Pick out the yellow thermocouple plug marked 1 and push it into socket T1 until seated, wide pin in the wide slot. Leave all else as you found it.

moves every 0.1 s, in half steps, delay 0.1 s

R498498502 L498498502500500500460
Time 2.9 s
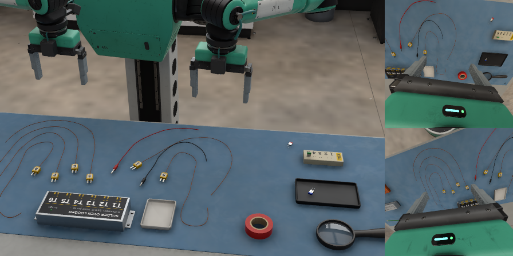C535 R418667546501600500597499478110e344624600 L516666524500600500598500478110e579627591

L488506504500502500460
L474518504500506500460
L456534505500512500460
L438548506500518500470
L426558506500520500500
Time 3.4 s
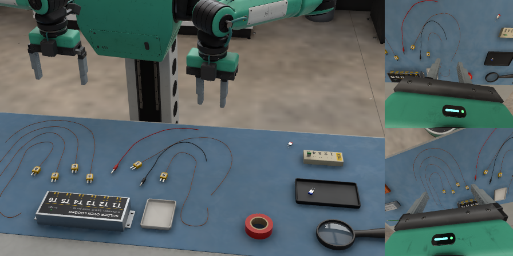C535 R418667546500600500597500478110e344624600 L508674525500600500595500470034e576628587

L422564506500522500500e459504460
L420566507498522500500e455504458
L420566507498522500500e451508457
L418564507500522502500
L418564507500522502500
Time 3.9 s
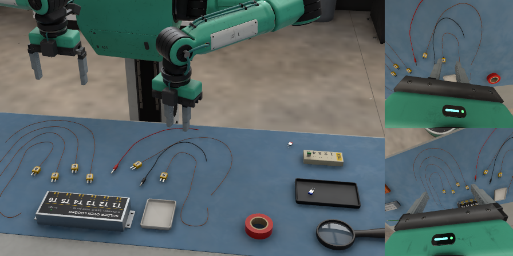C535 R418667546500600500597500478110e344624600 L487692526500600500588500452034e564630576

L420566507500522500500
L422568508500522500500
L430564507498520502500e441520463
L442558505498518502500
L460546504500514500500
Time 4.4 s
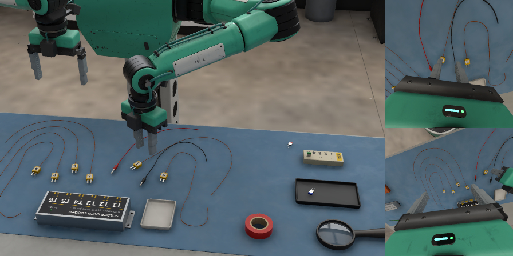C535 R418667546500600500597500478110e344624600 L468709527500600500577500436034e549635566

L476536504500510500500
L486520504
L494506503
hold
L500498502
hold
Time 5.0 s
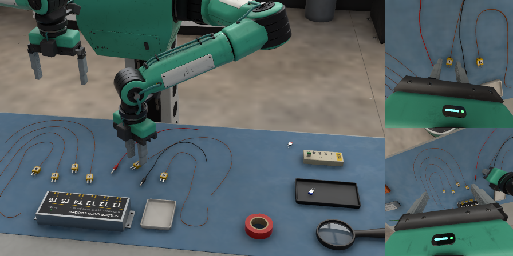C535 R418667546501600500597500478110e344624600 L464715527500600500574500433034e546638564

hold
hold
L499496504
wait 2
L500498502500502500492
L502502502
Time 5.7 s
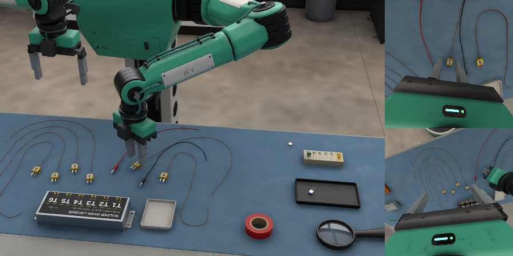C535 R418667546501600500597499478110e344624600 L464714527500600500573500432034e546638564

L502508500500500500500
L500514500
L500518502
L500514502
L500508502
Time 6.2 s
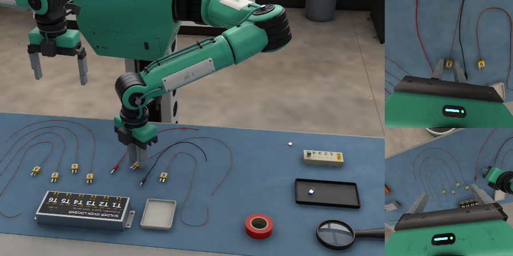C535 R418667546501600500597500478110e344624600 L465718527500600500573500432026e546640564

L500504502
hold
hold
L498498502500498500474
hold
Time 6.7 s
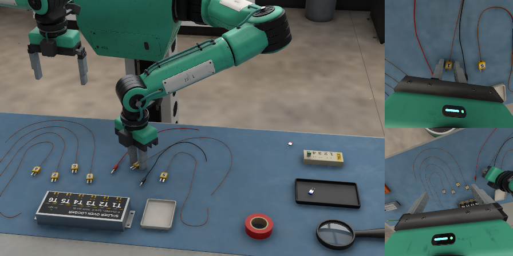C535 R418667546501600500597500478110e344624600 L465719527500600500574500433022e546641564

hold
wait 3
L500488498
L499480494
L495478483498492500500
L491480471498484500500e479492493
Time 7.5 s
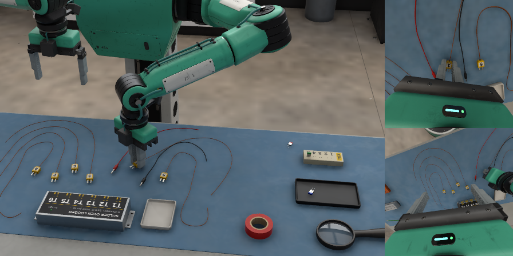C535 R418667546501600500597500478110e344624600 L464717526500600500574500433015e546640564

L490486461500476500500e472496490
L489494455500470500500e466500487
L489500453500468500500
L489498453498468500500
L489498455498468500500
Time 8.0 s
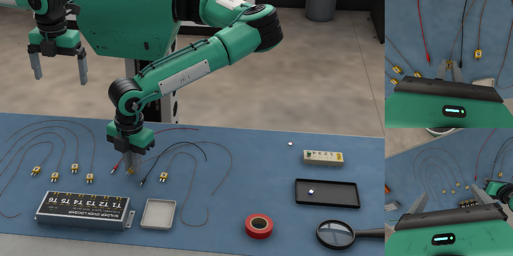C535 R418667546500600500597500478110e344624600 L462715514500600500589500454015e538639561

L489498455500468500500
L489500455500468500500
L489500455498468500500
L492498461498474500500e464504491
L495498466500482500500
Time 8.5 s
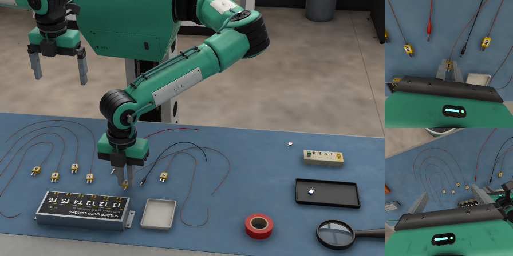C535 R418667546500600500597500478110e344624600 L459715501500600500598500482015e530642558

L496496476500490500500
L498498486
L499498494498500500500
hold
hold
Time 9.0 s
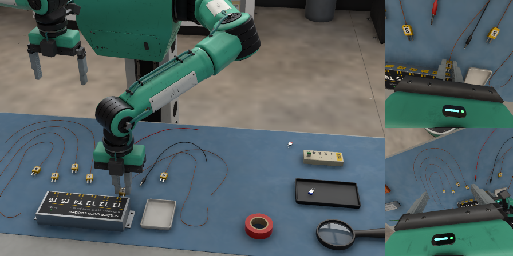C535 R418667546501600500597500478110e344624600 L458715496499600500599501488015e527642558

hold
L500496498
L499494494502498500500
L499496494
L497498496
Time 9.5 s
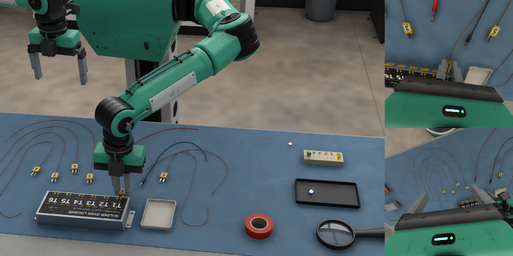C535 R418667546501600500597499478110e344624600 L458714495499600501599501489015e525643557

L500498498
L499496496
L499498494
L499498492
L498496488
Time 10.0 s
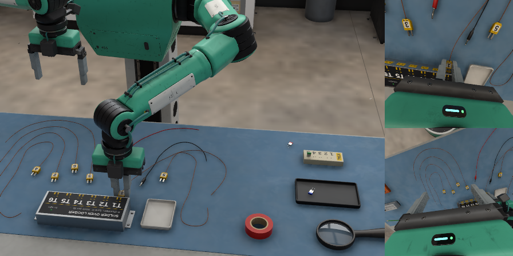C535 R418667546501600500597500478110e344624600 L458714493500600501599501489015e524644557

L498496488
L498498488
L498498486
L498498484
L498498486
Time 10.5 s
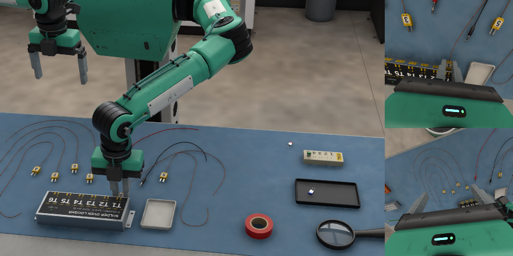C535 R418666546501600500597499478110e344624600 L458714491500600502599500489015e522645557

L498498488496500501500
hold
L499498492
L500498498
L500498502
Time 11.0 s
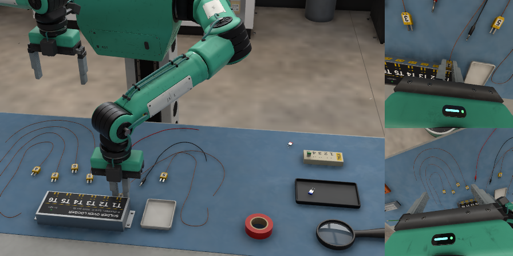C535 R418667546501600500597499478110e344624600 L458714491500600501599500489015e521645556

L501496504
hold
L499496504
hold
hold
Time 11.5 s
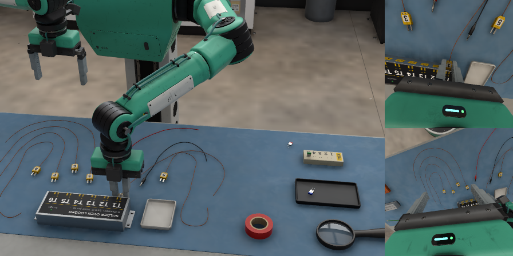C535 R418667546501600500597500478110e344624600 L458715491500600500599500489015e523644557

L499496504500500500515
hold
hold
hold
L500498502
L501484504
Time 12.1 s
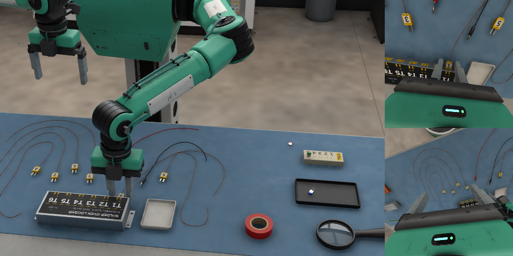C535 R418667546501600500597499478110e344624600 L458714491500600500599500489030e523644557

L501464506
L502438510e499468506
L502422512
R499498504 L500420514
L500430514
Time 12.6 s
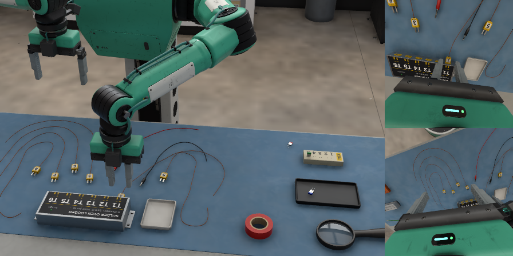C535 R418667546501600500597499478110e344624600 L458701493499600500599501489030e525636559

L502446510
L501462508
L501480506
L501492504
hold
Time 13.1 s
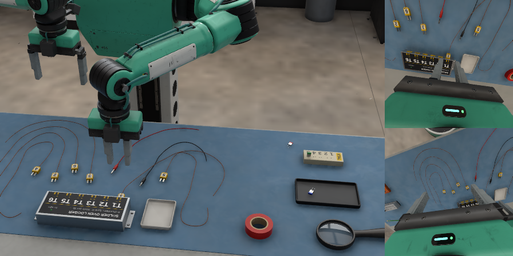C535 R418667546501600500597499478110e344624600 L458691495500600500599501489030e526633560

hold
hold
hold
hold
hold
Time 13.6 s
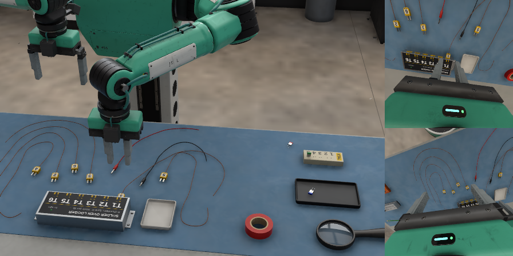C535 R418667546501600500597499478110e344624600 L458691495500600500599500489030e526633560

hold
hold
hold
hold
hold
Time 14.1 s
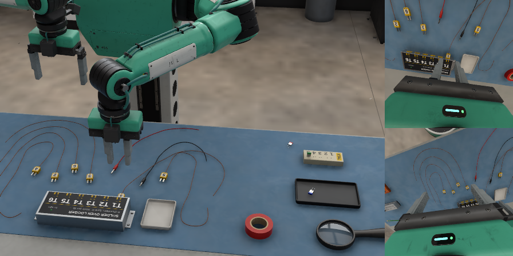C535 R418667546501600500597499478110e344624600 L458691495500600500599500489030e526633560

done
